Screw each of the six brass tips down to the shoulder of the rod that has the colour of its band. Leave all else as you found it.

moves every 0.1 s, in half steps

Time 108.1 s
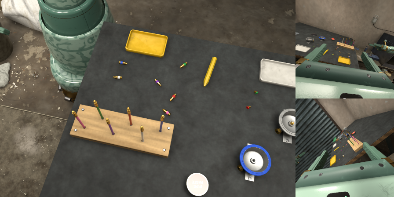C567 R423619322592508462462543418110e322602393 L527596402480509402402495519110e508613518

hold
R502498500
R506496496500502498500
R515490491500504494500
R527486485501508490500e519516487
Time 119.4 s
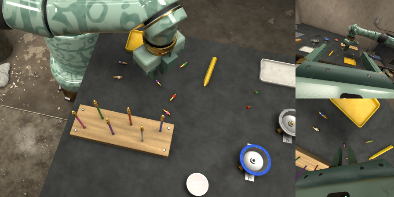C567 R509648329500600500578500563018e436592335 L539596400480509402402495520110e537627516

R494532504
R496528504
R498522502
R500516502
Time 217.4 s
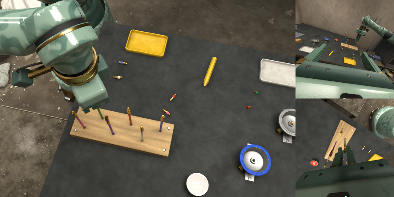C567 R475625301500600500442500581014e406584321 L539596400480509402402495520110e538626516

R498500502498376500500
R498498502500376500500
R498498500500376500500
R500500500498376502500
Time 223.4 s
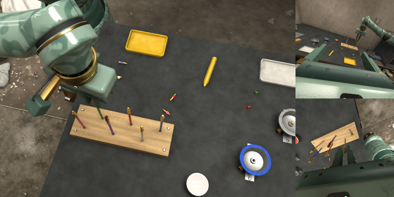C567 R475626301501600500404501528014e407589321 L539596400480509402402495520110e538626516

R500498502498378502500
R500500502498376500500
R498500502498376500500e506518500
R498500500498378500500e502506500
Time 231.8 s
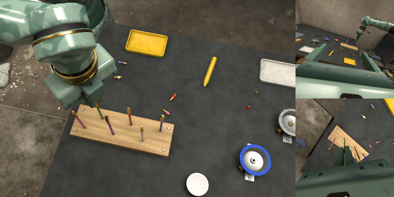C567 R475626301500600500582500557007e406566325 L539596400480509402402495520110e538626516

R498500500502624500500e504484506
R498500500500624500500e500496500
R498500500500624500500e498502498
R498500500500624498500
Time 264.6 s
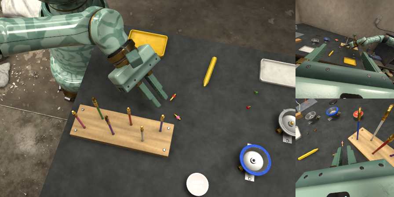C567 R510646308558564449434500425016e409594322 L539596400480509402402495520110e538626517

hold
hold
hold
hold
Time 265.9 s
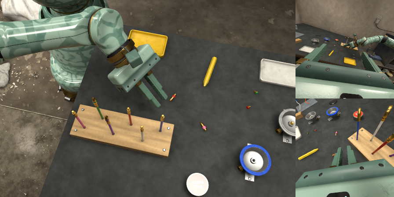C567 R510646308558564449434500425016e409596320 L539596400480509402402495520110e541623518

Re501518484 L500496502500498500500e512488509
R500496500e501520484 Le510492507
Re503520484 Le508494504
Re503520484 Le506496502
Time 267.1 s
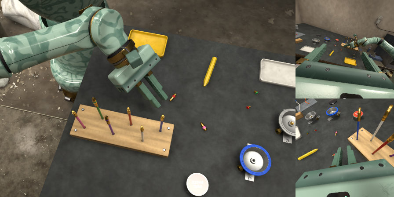C567 R510646308558564449434500425016e410605312 L539596400480509402402494519110e544622519

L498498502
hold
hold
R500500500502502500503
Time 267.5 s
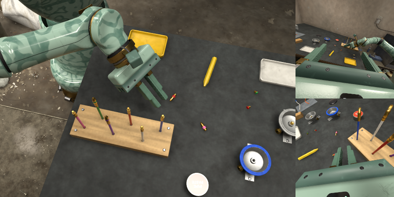C567 R510646308558564449434500425016e410605312 L539596400480509402402494519110e544622519

R510492497504506502500
R527484491508510506500
R547480485515518511500
R559480479519526513500
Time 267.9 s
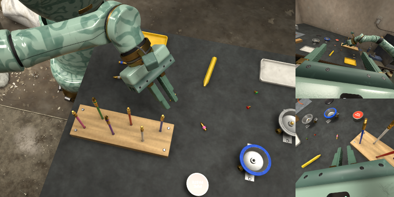C567 R517643306549571449427502432019e418602315 L539596400481509402402494519110e544622519

R567484476521530515500
R568488474519532515500
R557498475517528513500
R545508478513524511500
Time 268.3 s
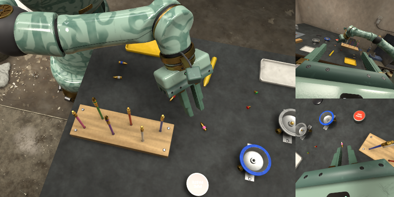C567 R530642300530582452414502449019e439600326 L539596400481509402402494519110e544622519

R529516484510520509500
R517518489504514504500
R504512492502506502500
R500504496
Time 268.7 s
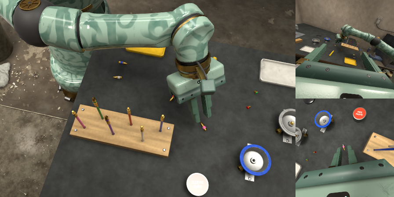C567 R534645298523585453410500456019e449603333 L539596400480509402402494519110e544622519

hold
hold
R502506498
R506514492498498500500
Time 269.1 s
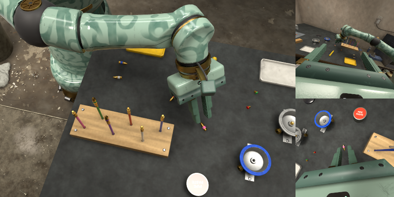C567 R534646298523585453410500456019e449603333 L539596400480509402402494519110e544622519

R513524489498496500500
R515530487498494500500
R515532489
R511530489500496498500
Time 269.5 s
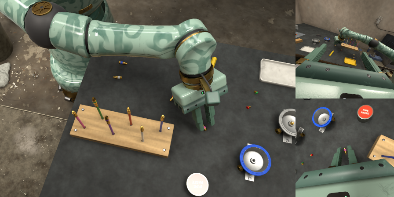C567 R537653295524585453412500453019e452608335 L539596400480509402402494519110e544622519

R506524492
R502520496
R502514500
R500510498
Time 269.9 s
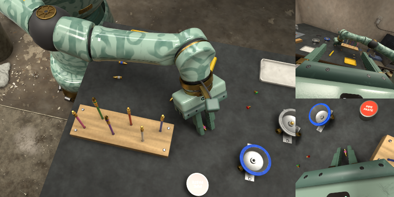C567 R538657294526585453412500453019e453611336 L539596400480509402402494519110e544622519

R500506498
hold
hold
R500504500500500500495 L500500500
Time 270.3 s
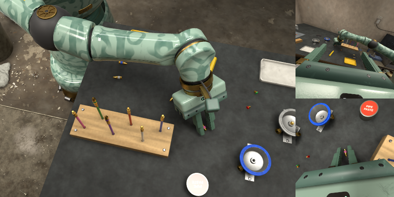C567 R538657294525585453412500453017e453611336 L539596400480509402402494519110e544622519

hold
R500504500500500500496
hold
R500504500500500500497
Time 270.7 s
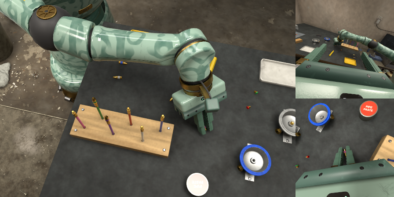C567 R538657294525584453412500453007e453611336 L539596400480509402402494519110e544622519

hold
R500504500502500500497
hold
hold
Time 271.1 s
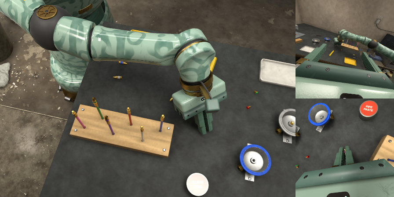C567 R538657294525585453412500453007e453611336 L539596400480509402402494519110e544622519

hold
R490482507500500500500
R475458515
R457430522500504496500e448444459
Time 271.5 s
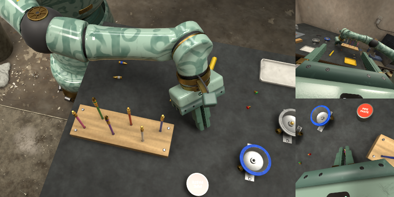C567 R535652296525585453412500453007e450609333 L539596400480509402402494519110e544622519

R444416527500510492500e438438459
R434412526505520486500e432436462
R431414524507532478500e428434470
R425418520510542470500
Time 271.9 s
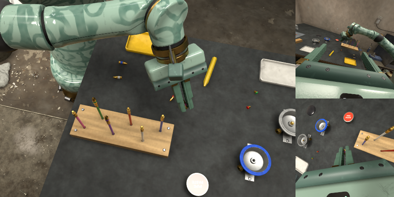C567 R522634301528582450406513469007e436595325 L539596400480509402402494519110e544622519

R419422518512550465500
R413428515516558457500
R407432513519566449500
R405440509523572441500
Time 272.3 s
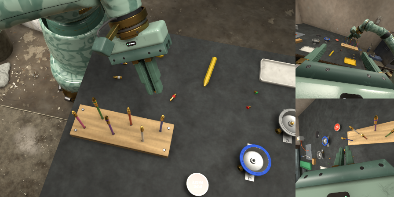C567 R504619304533577446412545512007e417584321 L539596400480509402402494519110e544623519

R404450505526576435500
R404460499528576431500
R408470497530576430500
R416480493532574428500
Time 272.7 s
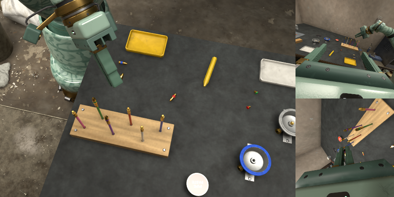C567 R485612303539570441463571559007e395578320 L539596400480509402402494519110e544623519

R420488492534572426500
R427496488534570426500e416530495
R431504486536568424500
R441516483536564424500
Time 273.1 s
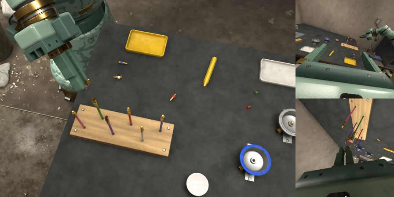C567 R472612301544563436526559577007e378583320 L539596400480509402402494519110e544622519

R447526479538560422500
R461534480534552430500
R475538481529542442500
R491536485522530457500
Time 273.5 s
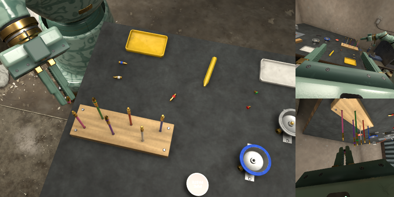C567 R464618297549556433573516566007e366593320 L539596400480509402402494519110e544622519

R499532488516520471500
R500518494507510484500
hold
hold
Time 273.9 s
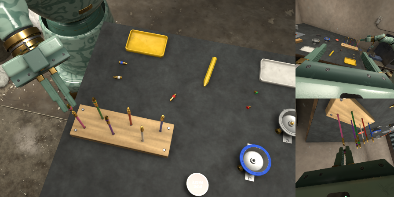C567 R464623295550553432581500559007e365597319 L539596400480509402402494519110e544622519

R500498500500500500500
R500500500
R500502500
R500506500
R500508500
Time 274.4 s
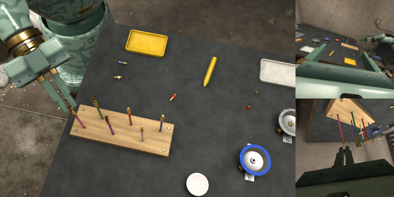C567 R464623295550553432581500559007e365597319 L539596400480509402402494519110e544622519

R500508502
R498506502
R498506500
R500506500
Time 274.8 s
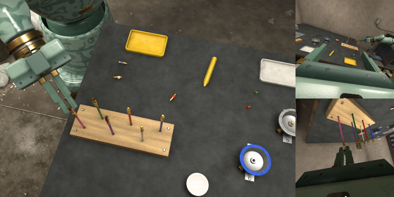C567 R464625295550553432581500559007e365598319 L539596400480509402402494519110e544622519

R500506502
R500504502
R498502502
hold
hold
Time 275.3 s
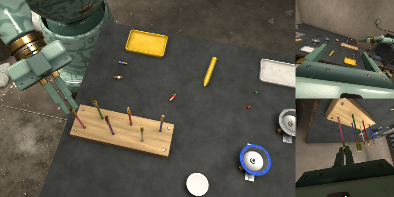C567 R464626295550553431581500559007e365598318 L539596400480509402402494519110e544622519

R498502500519500513511
R498502498538500528500e528456504
R500498498558500541500
R500494500571498552500
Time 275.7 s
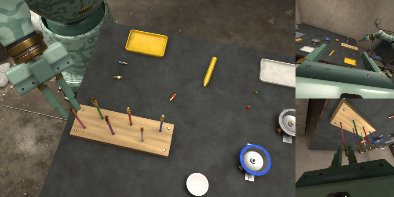C567 R464626294539575447581500559018e370591319 L539596400480509402402494519110e544622519

R502492504567474558500
R502492504555444555500
R500496504541420550500
R498496504528410546500
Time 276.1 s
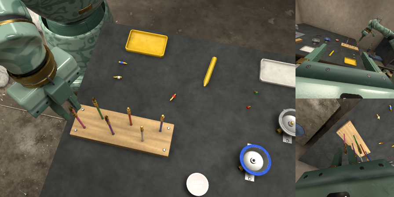C567 R464625295512599491555501583018e388585317 L539596400481509402402494519110e544622519

R500498502514400533500
R500498502503396514500
R498500500500392504500
R496500500498392500500
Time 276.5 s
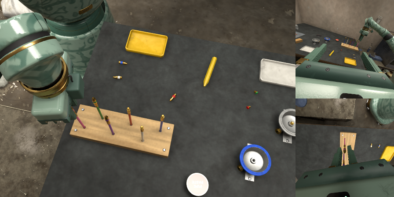C567 R464625295500600501493499600018e397588316 L539596400480509402402494519110e544622519

R500500502498392500500
R500500502498392500500
R498500500498390502500
R498500500500394502500e504514496
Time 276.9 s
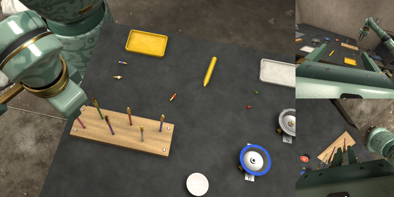C567 R464625295500600500418500557018e398594313 L539596400480509402402494519110e544622519

R500498502500392500500e500500500
R500498502500392500500e498494502
R498498500498390500500e496494502
R500500500498392500500e500498500
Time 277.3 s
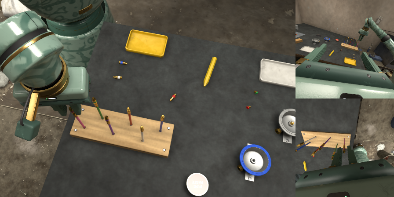C567 R464625295500600500402500483018e398594313 L539596400480509402402494519110e544622519

R500498502498392500500e502504498
R500500502500390500500e502506498
R498498500500392500500e498500500
R498498500500392500500e500500500
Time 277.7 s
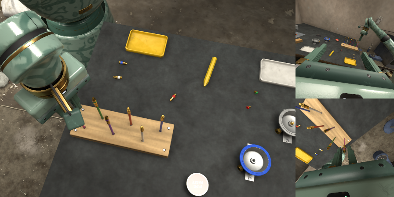C567 R464625295500600500443500418018e398594313 L539596400480509402402494519110e544622519

R500498502498392500500e498502500
R500498502498392500500e498502500
R498500502500408500500
R498500500500432500500
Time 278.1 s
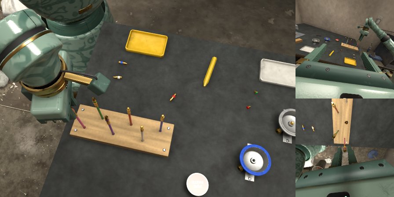C567 R464625295500600500506500400018e398595313 L539596400480509402402494519110e544622519

R500500500500460500500
hold
R500498502500498500500
hold
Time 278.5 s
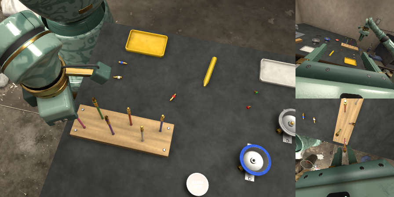C567 R464625295500600500531500405018e399597313 L539596400480509402402494519110e544622519

R500498500500504500493
R500498500500540500500
R500500502500588500496
R498500502500616500500
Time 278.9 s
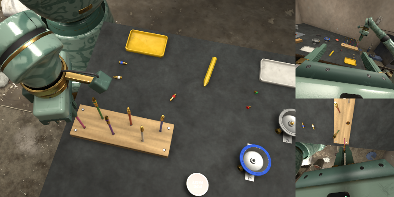C567 R464625295500600500501500400007e398594313 L539596400480509402402494519110e544622519

R498500502502624500497
R498500502502624500500
R498500502502624500500
R498500502500624500500e495458518
